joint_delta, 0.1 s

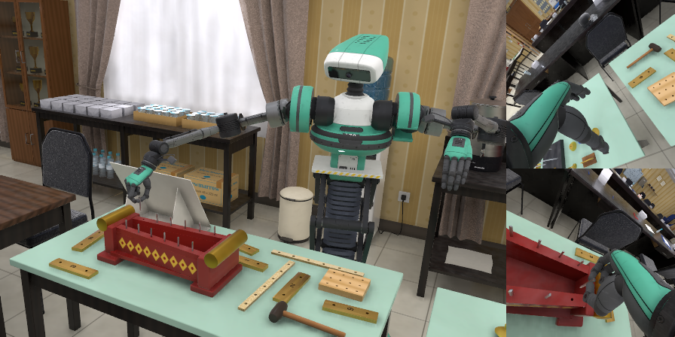R joints 0 73 6 56 79 -44 -6, 410 -747 204, 4 -1 -100, 87 -50 4, 0, tips 18 36 106, 19 53 107, 7 44 65, -10 42 58, -22 41 53. L joints 43 82 -22 123 80 -74 24, 437 300 414, -1 0 -100, -97 24 1, 96, tips 15 12 123, 21 -106 124, 4 -106 125, -13 -107 122, -28 -104 102. Torso joints 324. Base. Camera 1902 -36 867, -94 -18 -30, -20 98 4

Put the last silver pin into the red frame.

R536484468480480513502500t501503498i501496498m500499500r500500500l501500500 L500501500500501501500500 B500500500
